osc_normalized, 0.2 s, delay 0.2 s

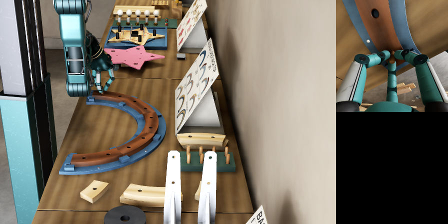R 77 331 906, 0 0 -100, -87 -49 0, 11, tips 0 -14 152, 12 7 153, -12 7 153. Base. Camera 635 -1575 1788, -12 88 -45, 99 15 2

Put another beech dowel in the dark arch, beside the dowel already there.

[0.098, -0.117, 0.124, 0.002, -0.001, -0.083, 0.58, 0.000, -0.021, 0.000, 0.017, 0.010, 0.000, -0.017, 0.010, 0.000, 0.000, 0.000, 0.000]
